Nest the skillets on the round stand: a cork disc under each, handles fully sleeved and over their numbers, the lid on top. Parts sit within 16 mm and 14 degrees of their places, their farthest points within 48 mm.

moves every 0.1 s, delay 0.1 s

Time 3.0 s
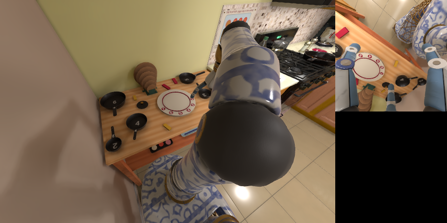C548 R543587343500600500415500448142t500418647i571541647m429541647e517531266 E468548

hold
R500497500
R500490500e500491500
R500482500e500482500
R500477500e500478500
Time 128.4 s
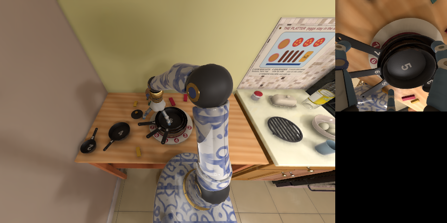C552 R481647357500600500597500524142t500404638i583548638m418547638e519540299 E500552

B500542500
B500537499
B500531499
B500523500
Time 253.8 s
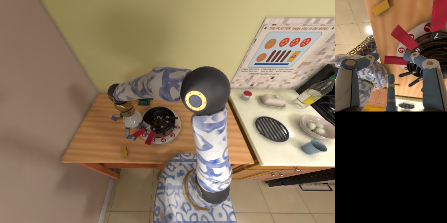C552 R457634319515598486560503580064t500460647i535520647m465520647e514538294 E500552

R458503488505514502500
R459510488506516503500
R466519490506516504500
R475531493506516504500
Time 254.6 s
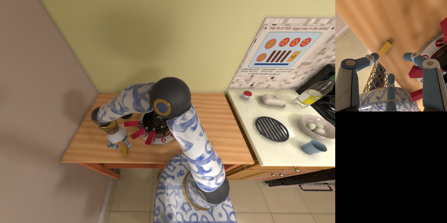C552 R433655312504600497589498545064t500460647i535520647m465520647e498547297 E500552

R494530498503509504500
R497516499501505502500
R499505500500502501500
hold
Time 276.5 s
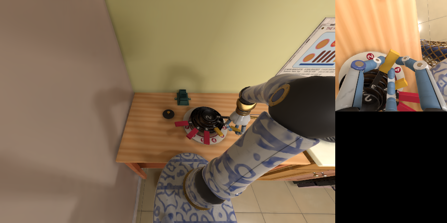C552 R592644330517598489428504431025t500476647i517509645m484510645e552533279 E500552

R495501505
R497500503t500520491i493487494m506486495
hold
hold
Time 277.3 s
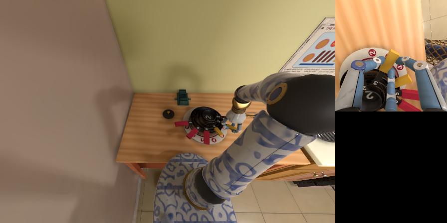C552 R589645334517598489429504430025t500476647i517509645m484510646e553534281 E500552

R485504515
R486504514
R491502510
R495501505
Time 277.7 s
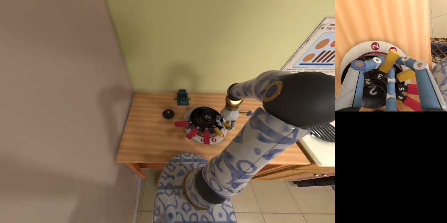C552 R583646340517598489429504430025t500476647i517509645m484509646e553535284 E500552

R497500503
hold
hold
hold
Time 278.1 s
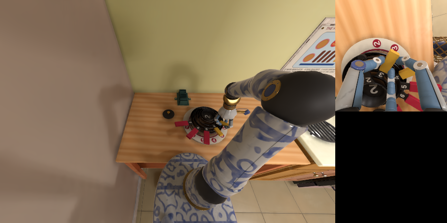C552 R582647341517598489429504430025t500476647i517509645m484510646e554536285 E500552

R500500497
R499500495
R499499493
R499498493
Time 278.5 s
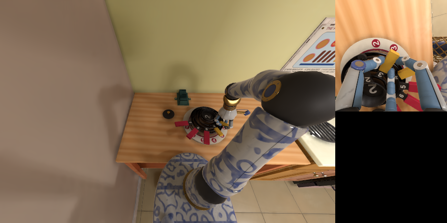C552 R581647340516598490429505430025t500476647i517509645m483509646e553535284 E500552

Rt500518492i485491491m516491490
R500499498
hold
Rt500517493i488489493m513490493
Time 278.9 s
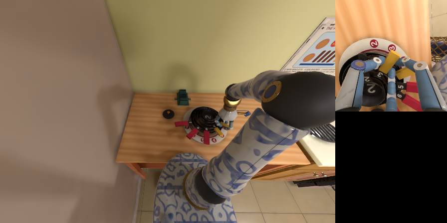C552 R581646338516598489429504430023t500477646i514511644m486510644e552535283 E500552

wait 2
Rt500509497i494494497m506495497
Rt500500499i500500499m500500499
Rt500499500i501500500m499500500
Rt500499500i501501500m499501500
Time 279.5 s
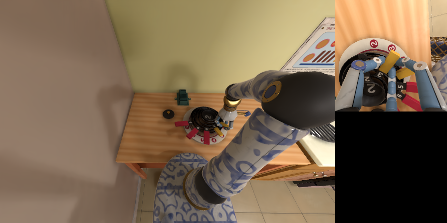C552 R581646338516598489429504430025t500475647i515512645m486511645e552535283 E500552

Rt500499500i501501500m498501500
Rt500498499i502501499m498501499
Rt500495499i506502500m493502500
Rt500496500i507502501m493502501
Rt500499501i507501502m493502502
Rt500501500
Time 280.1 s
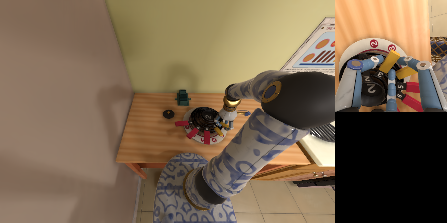C552 R581646338516598489429504430036t500470646i520514645m480513645e552535283 E500552

R500496500t500501500m497501501
R500488500
R500482499
R500480499i501500500
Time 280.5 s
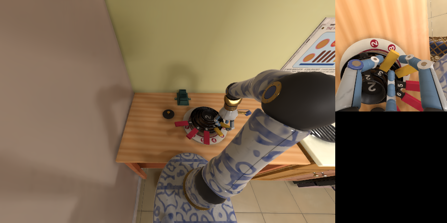C552 R581644338516598489429504430041t500471647i524514646m476514646e551534282 E500552

R500484500
hold
R500498500
hold
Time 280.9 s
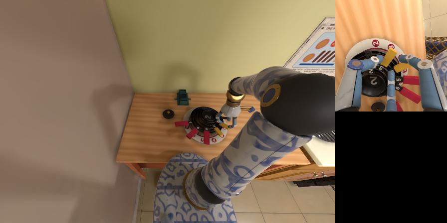C552 R581638338517598490429505430041t500471647i525514646m475515647e548533279 E500552

R500500500
R508500498501503500500t500494500i505503500m495503500
R522500493502508501500t500489500i510506500m490505500
R534500488503511501500i509505500m491505500
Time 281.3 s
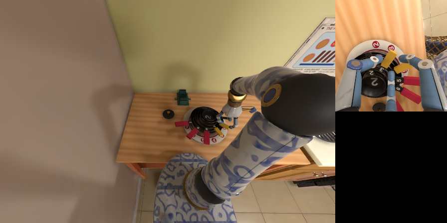C552 R584637338516598490426505432047t500468647i527515646m473516647e549533279 E500552

R540500487504513501500
R531500489504518500500
R515500494504525498500
R503499499504534497500
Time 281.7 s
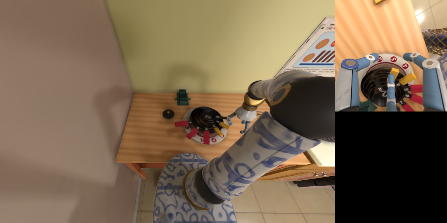C552 R597638333513599492412507453063t500460647i535520647m466520647e552534278 E500552

R499499501505542496500
R500500500506546496500
R499500500507547496500
R499500500507548496500
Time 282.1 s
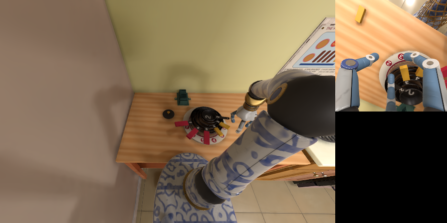C552 R598638333513599492402514515064t500460647i535520647m465520647e552533279 E500552

R500500500506548496500
R500500500506548496500
R500500500506547496500
R500500500507547496500e501500500
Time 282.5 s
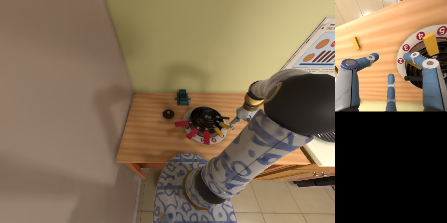C552 R598638333513599492438515577064t500460647i535520647m465520647e550533280 E500552

R500500500507548496500
R500500500506548496500
R500500501506547496500
R500500500507547496500
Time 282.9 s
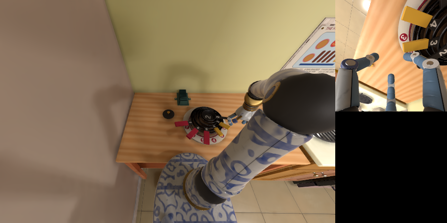C552 R598638333513599491506508600064t500460647i535520647m465520647e550533280 E500552

R500499499507548496500
R500499500506545497500
R500500501505538497500
R506500498504528498500
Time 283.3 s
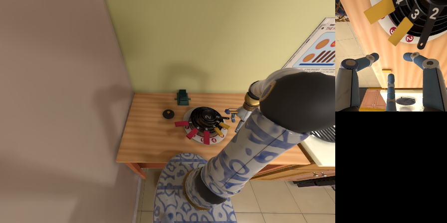C552 R598638333513599492568497573064t500460647i535520647m465520647e549533281 E500552

R514500495503516499500
R527500491502511501500
R539500487503513502500
R547501484504515501500
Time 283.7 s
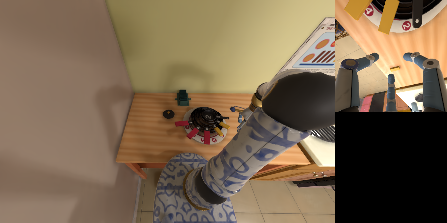C552 R606638330511599492585495552064t500460647i535520647m465520647e551534282 E500552

R548503483504515501500
R545508484503516502500
R542515486503516502500
R537523488503516501500
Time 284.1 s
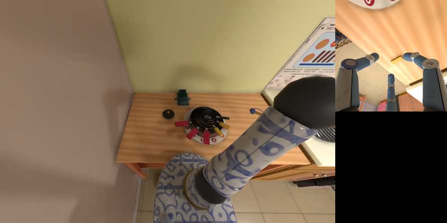C552 R626640323506600496595496530064t500460647i535520646m465520647e562538285 E500552

R532530489503516501500e532518506
R529536490503516502500
R528541491503516502500
R524539493502515502500
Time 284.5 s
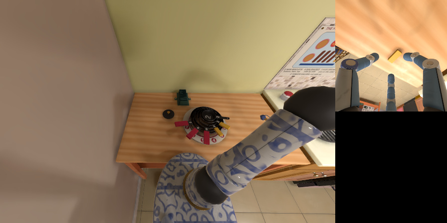C552 R640654319502600498600498506064t500460647i535520646m465520647e576546288 E500552

R517531494502512501500
R511519496501507500500
R505508498
R501502500
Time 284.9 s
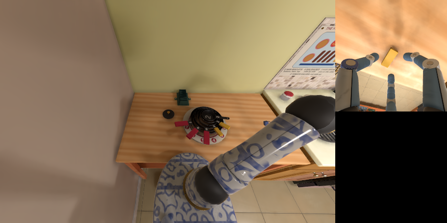C552 R647666316500600500600500491064t500460647i535520646m465520647e586555291 E500552

hold
hold
R500500500500501500500
hold
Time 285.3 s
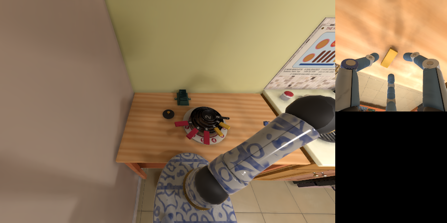C552 R647666316500600500600500491064t500460647i535520646m465520647e586555291 E500552

hold
R500504499t500503500i498499500m503499500
R501510498501500500500t500509500i493496500m507496500
R501513497t500512500i490494500m510494500
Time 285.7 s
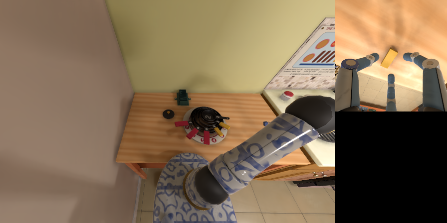C552 R647668316500600500599500490061t500462647i534519647m467520647e587556291 E500552

R500514498t500512500i490494500m510494500
R500512500t500512500i490494500m511494500
R500508500t500512500i489494500m511494500
R500504500t500510500i489494500m511494500
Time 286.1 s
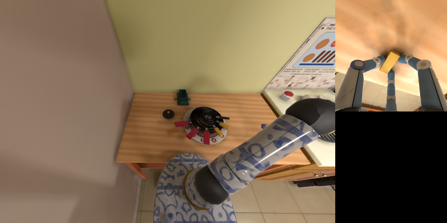C552 R648673315500600501599500490034t500476647i523513647m478513647e589558291 E500552

Rt500499499i500500499m511493499
Rt500508496i492495495m508494495
Rt500514493i485491492m513491492
Rt500520491i481489489m518489488
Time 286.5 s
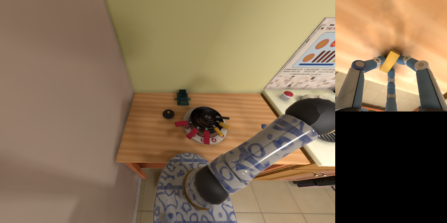C551 R648673315500600500599500490028t500476647i518511646m482511647e589558292 E500552

Rt500518492i485489491
Rt500517493i487489492m516487490
R501502501500501499500i490489493m512488492
hold
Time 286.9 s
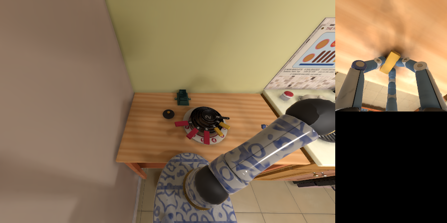C552 R647673315499600501599501490023t500478646i514511644m485512645e590559291 E500552

hold
R501496501i490488494m511487493
R500490501
R495485503500505499500
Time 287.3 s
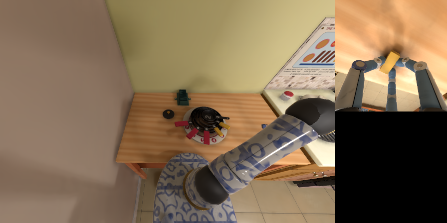C552 R647672315500600500599500489023t500478647i514511644m485511645e589558291 E500552

R490483506500511499500
R487485508500515499500t500518492i490488493m510486493
R484488510499518498500
R483489510499519498500
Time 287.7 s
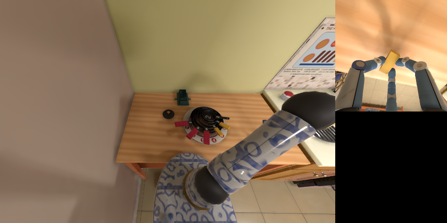C552 R643666318502600500596498472023t500477647i514511645m485511645e583554292 E500552

R483489511500519498500i487490492m514490492
R483489511500519498500
R483490510500519498500
R483490510500519498500
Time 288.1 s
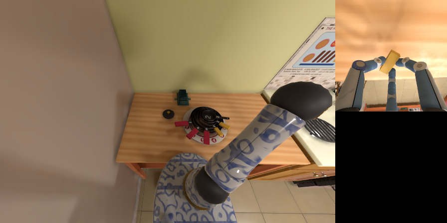C552 R636661323505600499584495445023t500478647i514511645m485511645e575549296 E500552

R483489510500519498500
R483489511500519498500
R483489511501519498500
R483490510501519497500
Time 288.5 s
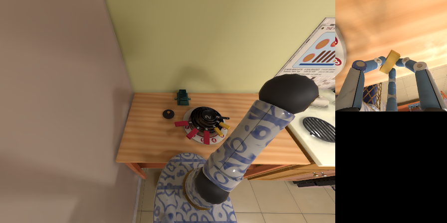C552 R628656327508600497564493424023t500478647i514511645m485512645e566546298 E500552

R483490510501519497500
R483489511501519498500
R483489511501519498500
R483490510501519497500
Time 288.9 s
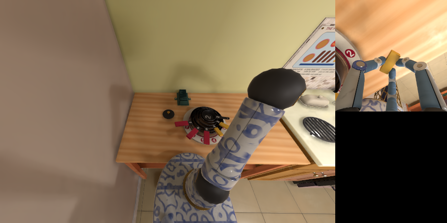C552 R621651332512599497539492408023t500478647i514511645m485512645e557543300 E500552

R483490510502519497500
R483489511502519497500
R484489511502519498500
R483490510502519498500
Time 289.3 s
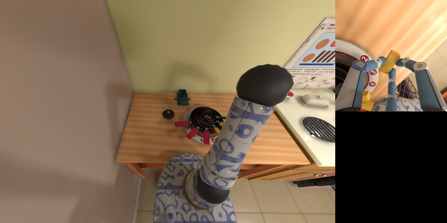C552 R614647337515599496511494401023t500478647i514511645m485512645e549541300 E500552

R483490510502519497500
R483490510502519497500
R484490510502518497500
R487491509502515497500
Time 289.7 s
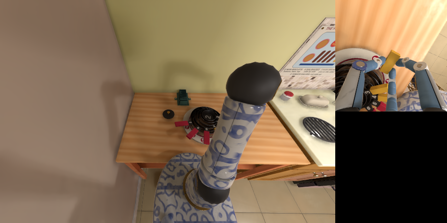C552 R606642341518598494482498402023t500478647i514511645m485512645e542539300 E500552

R490493507502512498500
R494497503501507499500
R498499501
hold
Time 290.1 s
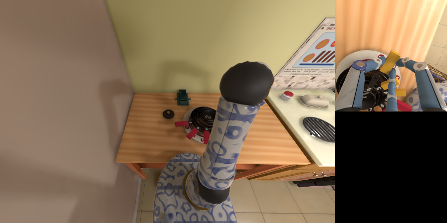C552 R603640343520598494467501405023t500478647i514511645m485512645e538539299 E500552

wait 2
R497501503501500500500
R494502505503499499500
R492503507504499499500
R490503508504499499500
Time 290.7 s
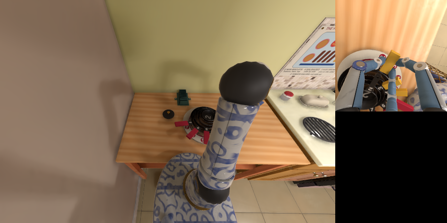C552 R601640344520598496468502405023t500478647i514511645m485512645e537538299 E500552

R489503507502499499500
R489502504e499498496
R491502502
R494502502
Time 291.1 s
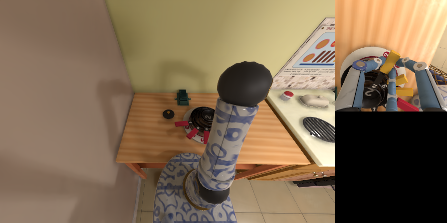C552 R597642347522598499469506405023t500478647i514511645m486512645e536538297 E500552

R496501502
hold
Ri487489492m513487492
hold
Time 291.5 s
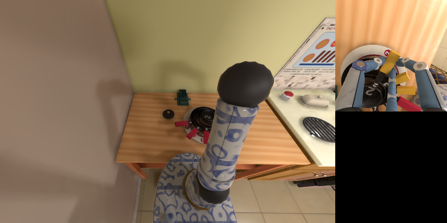C552 R595642348522598499469506405023t500478647i514511645m486512645e536538297 E500552

hold
R495501501
R490502503
R484503506
R479503507e489501501
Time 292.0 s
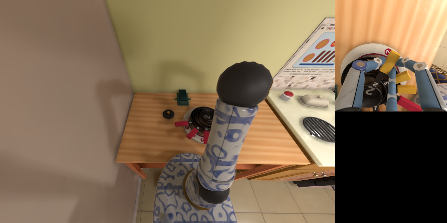C552 R593643349522598499469506405022t500478647i513511645m486512645e535538297 E500552

R478504508e485502503
R480504507e485502505
R486503505e488502504
R492501503e492502502
